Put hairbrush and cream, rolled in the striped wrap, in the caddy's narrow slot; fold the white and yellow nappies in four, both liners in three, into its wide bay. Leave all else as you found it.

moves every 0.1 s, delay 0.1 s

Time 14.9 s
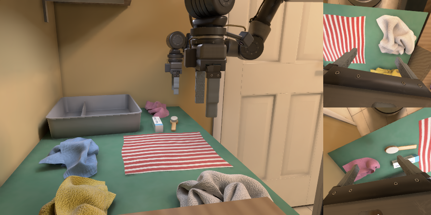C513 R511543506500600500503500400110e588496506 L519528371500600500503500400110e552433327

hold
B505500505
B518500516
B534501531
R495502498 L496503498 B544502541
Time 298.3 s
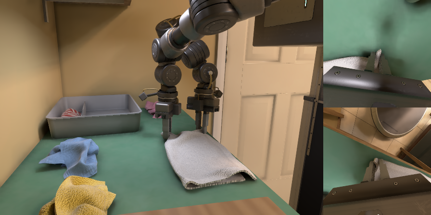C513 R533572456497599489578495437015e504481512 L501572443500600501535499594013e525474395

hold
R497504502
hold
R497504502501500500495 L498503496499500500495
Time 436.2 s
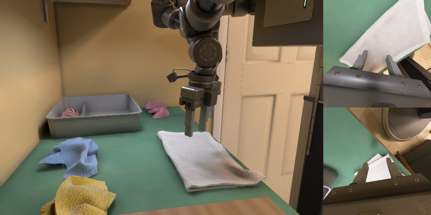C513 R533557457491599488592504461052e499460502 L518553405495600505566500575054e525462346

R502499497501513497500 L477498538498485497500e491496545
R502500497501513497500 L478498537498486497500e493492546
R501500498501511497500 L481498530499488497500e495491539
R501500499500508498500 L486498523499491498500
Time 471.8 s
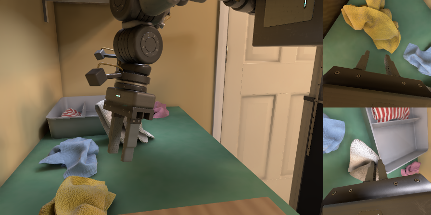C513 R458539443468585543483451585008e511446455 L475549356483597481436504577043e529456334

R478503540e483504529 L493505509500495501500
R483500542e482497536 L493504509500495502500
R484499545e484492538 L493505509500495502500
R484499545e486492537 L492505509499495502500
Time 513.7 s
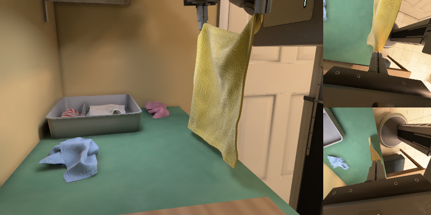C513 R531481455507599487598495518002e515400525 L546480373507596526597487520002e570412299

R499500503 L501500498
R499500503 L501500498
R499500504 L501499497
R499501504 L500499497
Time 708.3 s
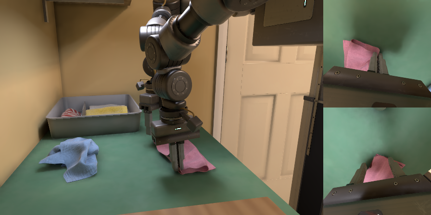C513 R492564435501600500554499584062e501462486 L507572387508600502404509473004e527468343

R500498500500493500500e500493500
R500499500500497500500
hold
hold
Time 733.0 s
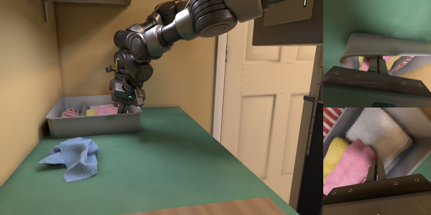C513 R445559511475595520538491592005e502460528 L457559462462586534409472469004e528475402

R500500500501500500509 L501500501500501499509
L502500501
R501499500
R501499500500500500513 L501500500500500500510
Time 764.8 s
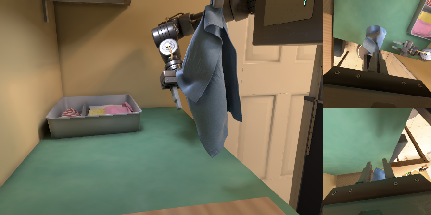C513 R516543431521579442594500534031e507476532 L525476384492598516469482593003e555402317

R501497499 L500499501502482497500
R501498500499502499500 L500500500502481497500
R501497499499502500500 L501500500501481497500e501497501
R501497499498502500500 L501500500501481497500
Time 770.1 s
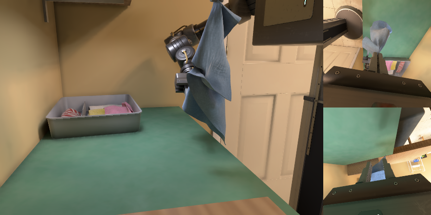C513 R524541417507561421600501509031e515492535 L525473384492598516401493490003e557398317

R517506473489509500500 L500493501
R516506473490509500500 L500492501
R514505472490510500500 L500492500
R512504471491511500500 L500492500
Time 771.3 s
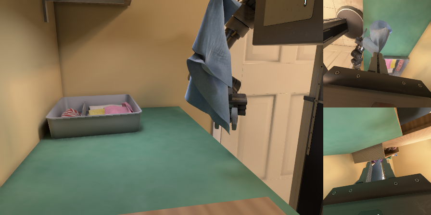C513 R537545390478535409597500477031e542526518 L525466385492598516401493490003e560394318

hold
hold
hold
hold
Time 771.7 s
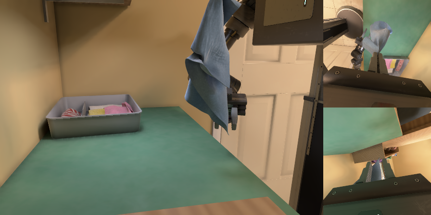C513 R537545391478535409597500477031e542526518 L525466385492598516401493490003e560394318

hold
hold
hold
hold
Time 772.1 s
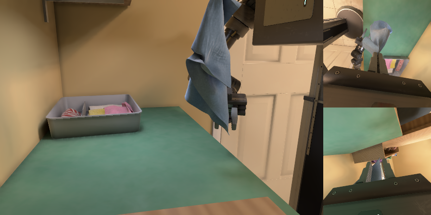C513 R537545391478535409597500477031e542526518 L525466385492598516401493490003e560394318

hold
hold
hold
hold
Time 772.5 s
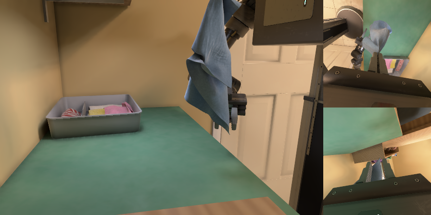C513 R537545391478535409597500477031e542526518 L525466385492598516401493490003e560394318

hold
hold
R500501498
R500502495499500500497
R499503492
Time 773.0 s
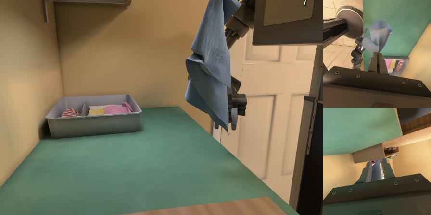C513 R536545390478535409597500477031e542526517 L525466385492598516401493490003e560394318

R499503491
R499503490
R499504489
R499504489
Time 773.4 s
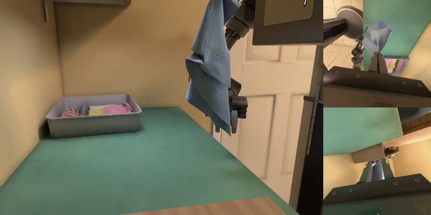C513 R536546386478534409597500477028e542527514 L525466385492598516401493490003e560394318

R499504490500500500497
R499503492
R499503494
hold
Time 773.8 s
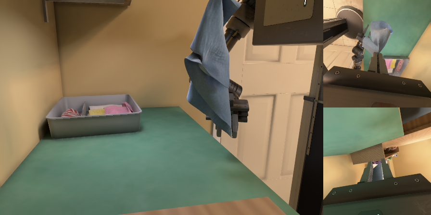C513 R536548383478534409597500477025e542528511 L525466385492598516401493490003e560394318

R500500498
hold
hold
hold
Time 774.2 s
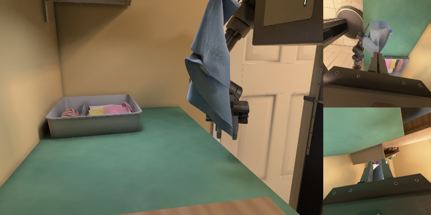C513 R535548382478534409597500477025e542528510 L525466385492598516401493490003e560394318

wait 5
R500500500498500501503
R500499500496500501505
R501500500493500502500
R501499500491500502500
R501499500490500503503
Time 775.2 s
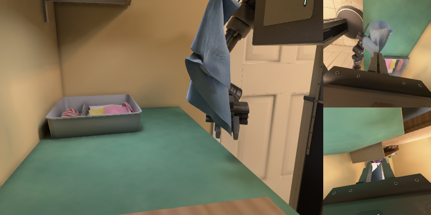C513 R535548382478529407597500477030e544529511 L525466385492598516401493490003e560394318

R500499500489500503504
R500499500491500502500
R501500500493500501500
R500499500496500501500
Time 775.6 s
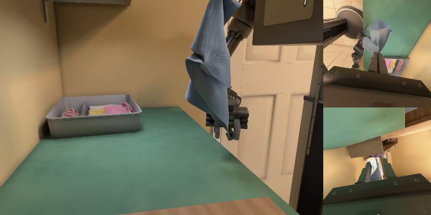C513 R536548382477515404597500477034e549531512 L525466385492598516401493490003e560394318

hold
hold
hold
hold
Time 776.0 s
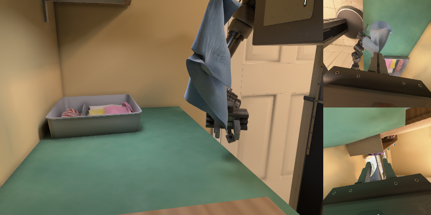C513 R536547382477512403597500477034e550532512 L525466385492598516401493490003e560394318

hold
R501500500500500500483
hold
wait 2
R500500500500500500483
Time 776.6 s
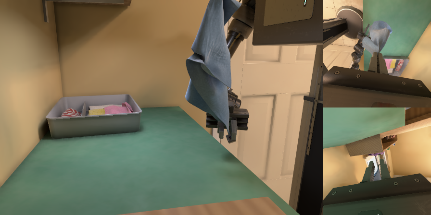C513 R536548382477512403597500477017e550532512 L525466385492598516401493490003e560394318

hold
hold
hold
hold
hold
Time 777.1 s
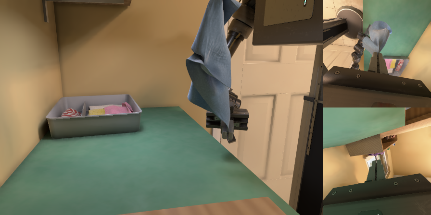C513 R536548382477512403597500477002e550532512 L525466385492598516401493490003e560394318

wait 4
R498497506502500500500e492495506 L501501500
R496494512504499499500 L500502499501500500500
R493490520506498499500 L500505498502500500500
R491487525508497498500 L499506497502500500500
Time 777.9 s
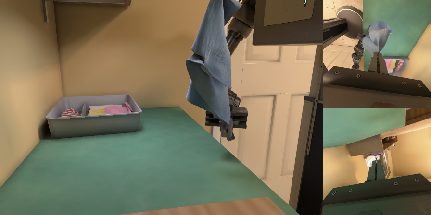C513 R535546384477515404597500477002e547530514 L525466384492598516401493490003e560394318

R490485529509497498500 L500507497502500500500
R490485530509496498500 L500507497502500500500
R491486529509496499500 L500507497502500500500
R490485529509496499500 L500507497502500500500
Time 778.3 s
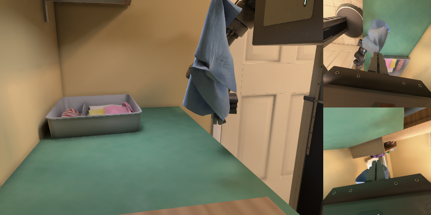C513 R531541396482527405598500482002e536520527 L525469383492598519401494490003e560398314

R490484528509497498500 L499507497503500500500
R490484528509497498500e471463521 L499508498503500500500
R491482526509496498500e470460517 L499511499504500500500
R491480524510496499500 L500513499504500500500
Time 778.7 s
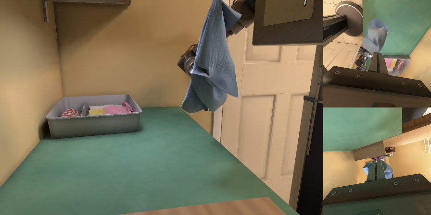C513 R528535405486537408599500485002e529511533 L525472382492597522401494490003e561401312

R492477522510496499500 L499515500505500500500
R493475520511495499500 L499517500506500500500
R493475520511495499500 L499518501506500500500
R493474519511495499500 L499519501506500500500
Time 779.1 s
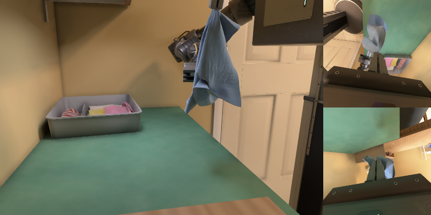C513 R524527415491549413600501490002e518494538 L524477382492595529401495490003e560407308

R493473520510495499500 L499519501506500501500
R493473520510495500500 L499518501506500501500
R493474520510496500500 L500518501506500500500
R493473520511496499500 L500518501506500500500
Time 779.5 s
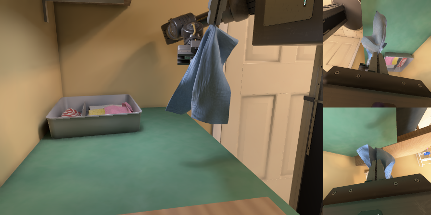C513 R522516422497560420600501496002e509475539 L524485383491593536401495489003e561415303

R492473520511495499500 L499519502506500500500e502518491
R493472518511495499500 L498520502506500501500e502518492
R494472516511495500500 L498521504507501501500e502520492
R495470513511496500500 L499523506507501500500
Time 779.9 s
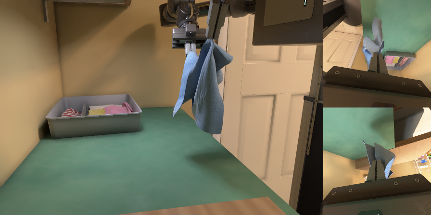C513 R519506430501571430600500502002e506456540 L523492383491590543401496489003e561422300

R495469509512496501500e496450487 L499525509508500500500
R495468506512496501500e498449483 L498527511508500500500
R495468505512495501500 L497528512508501501500
R496467505512495501500 L497528512508501501500
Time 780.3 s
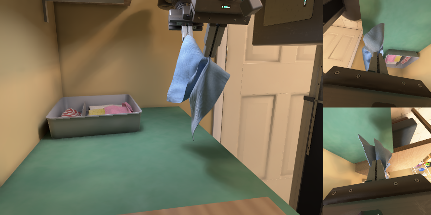C513 R516493435504582443600501508002e505433534 L523503387492584553401497490003e560435298

R496467505512496501500 L498528512508501501500
R496466505512496501500 L498528512508500500500
R496467505513496501500 L497528512509500500500
R496467505512496502500 L498528512509500500500
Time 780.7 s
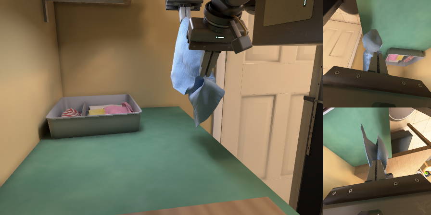C513 R515481436505589455599500513002e506421529 L522513391492579561400497491003e559443297

R497473504510496501500 L498524510507501501500
R497479503507497501500e510471488 L499517507505500501500
R498489503e508480493 L499508504
R499495502502499500500 L500503502
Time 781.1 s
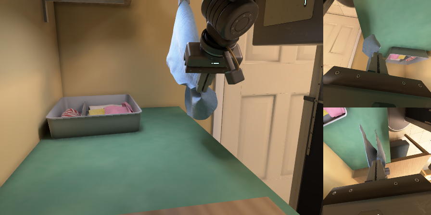C513 R513470438506595469598500518002e510406522 L521523395492572569400498491003e559454297

hold
R500500500500500500500
hold
hold
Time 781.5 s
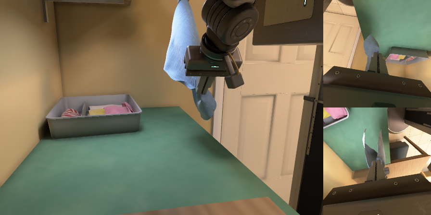C513 R513469438506595470598500518002e510405521 L521523396492572569400497491003e559454297

hold
hold
hold
hold
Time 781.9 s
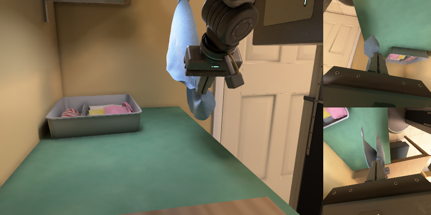C513 R513469438506595470598500518002e510405521 L521523396492572569400497491003e559454297

hold
L500500500
hold
hold
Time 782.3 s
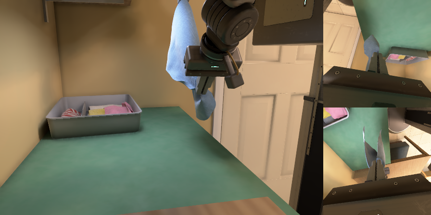C513 R513470438506595470598500518002e510405521 L521523395492572569400497491003e559454297

L500500500500501500512
hold
L500500500500500500500
hold
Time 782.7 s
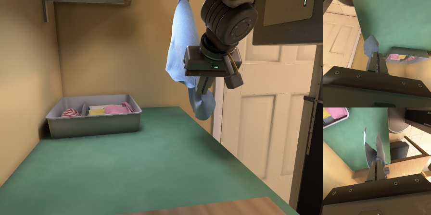C513 R513470438506595470598500518002e510405521 L521523395492572569400497491015e559454297

L500500500500500500515
hold
hold
hold
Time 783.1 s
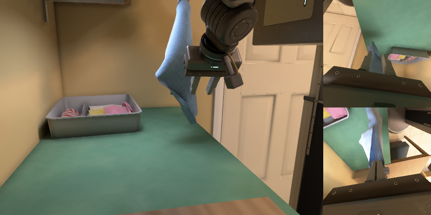C513 R513470438506595470598500518002e510405521 L521523395492572569400497491030e559454297

hold
hold
hold
hold
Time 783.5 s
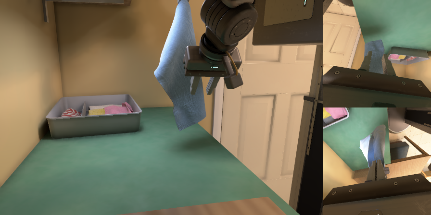C513 R513470438506595470598500518002e510405521 L521523395492572569400497491030e559454297

hold
hold
hold
hold
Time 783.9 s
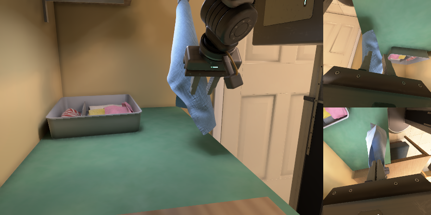C513 R513470438506595470598500518002e510405521 L521523395492572569400497491030e559454298

hold
hold
hold
hold
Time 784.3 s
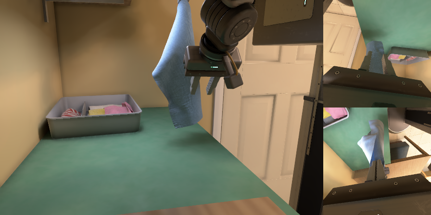C513 R513470438506595470598500518002e510405521 L521523395492572569400497491030e559454298

hold
hold
hold
hold
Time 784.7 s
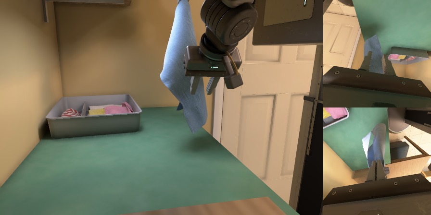C513 R513470438506595470598500518002e510405521 L521523395492572569400497491030e559454298

hold
hold
hold
hold
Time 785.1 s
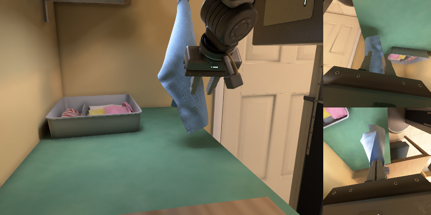C513 R513470438506595470598500518002e510405521 L521523395492572569400497491030e559454297

hold
hold
hold
hold
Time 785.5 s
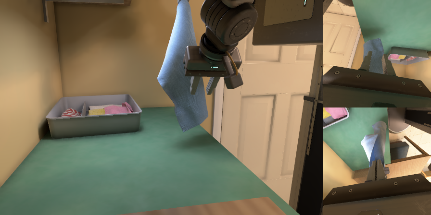C513 R513470438506595470598500518002e510405521 L521523395492572569400497491030e559454297

hold
hold
hold
hold
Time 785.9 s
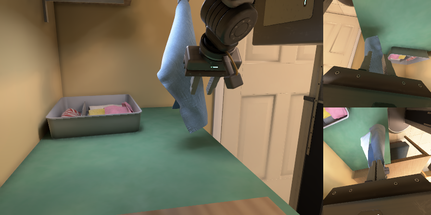C513 R513470438506595470598500518002e510405521 L521523395492572569400497491030e559454297

hold
hold
hold
hold
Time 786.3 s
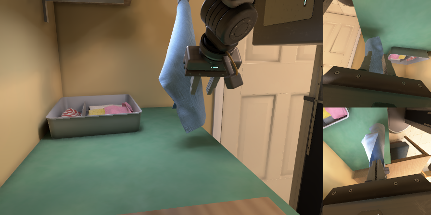C513 R513470438506595470598500518002e510405521 L521523395492572569400497491030e559454297

hold
hold
hold
hold
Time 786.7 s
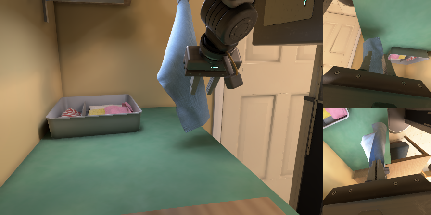C513 R513470438506595470598500518002e510405521 L521523395492572569400497491030e559454297

hold
hold
hold
hold
